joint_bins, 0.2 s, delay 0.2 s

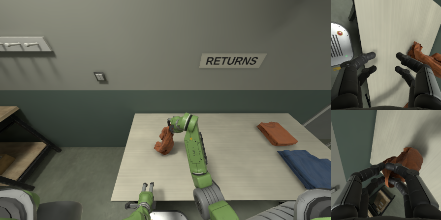R joints -15 -5 40 98 147 115 -44, 574 -43 323, 58 24 -78, -72 -30 -63, 0, tips 19 -8 144, 18 6 144, -18 8 145, -18 -8 145. L joints -74 -50 14 128 117 98 45, 253 92 127, 56 -1 -83, 83 0 56, 45, tips 19 30 147, 18 -31 147, -18 -30 147, -18 31 147. Torso joints 839. Base. Head 0 43. Camera 115 1 891, 73 0 -68, 0 -100 0

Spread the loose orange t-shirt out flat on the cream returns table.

133 117 126 134 129 128 124 0 128 128 128 128 128 128 128 128 128 128 128 128 128 128 128 128 128 128 128 92 128 128 128 128 128 128 128 128 128 128 128 128 128 128 128 128 128 128
